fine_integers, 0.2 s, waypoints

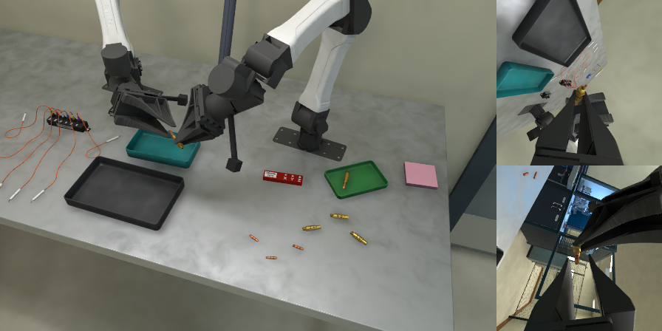R 341 51 187, 56 83 -1, -42 30 86, 27. L 362 94 187, 26 -82 -52, 55 -32 77, 11. Camera 861 480 763, -62 -29 -73, -42 91 0
34097,5052,18714,440,18205,15153,2682,36232,9418,18714,19696,7726,-767,1067

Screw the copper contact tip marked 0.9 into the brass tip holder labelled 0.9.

34064,5017,18450,-3209,16974,12213,2681,36227,9408,18714,19693,7709,-788,595
